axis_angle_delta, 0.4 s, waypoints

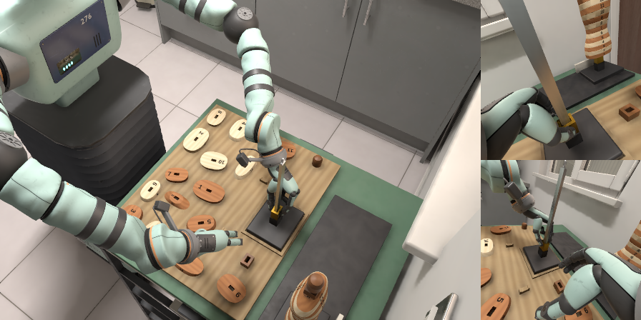R 591 -152 131, -25 38 -89, 83 56 0, 68, tips 13 -1 105, 18 79 106, 4 80 105. L 656 5 83, 2 -44 -90, -100 -4 0, 7, tips 14 -25 104, 14 -52 106, 5 -37 53. Base. Camera 856 -448 983, -32 48 -82, 83 55 -1

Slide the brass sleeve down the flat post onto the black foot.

right position: -2.2 3.3 -2.0; rotation: 0.00 0.01 1.00 15.3; gripper: 6.8; thumb: 0.0 -0.1 0.0; index: 0.0 0.1 0.0; middle: 0.0 -0.1 0.0
left position: 0.1 0.3 0.0; rotation: 0.50 0.82 0.28 0.1; gripper: 1.2; thumb: 0.0 0.5 0.0; index: 0.0 -0.6 0.0; middle: 0.0 0.0 0.1
base: 0.0 -0.1 0.0
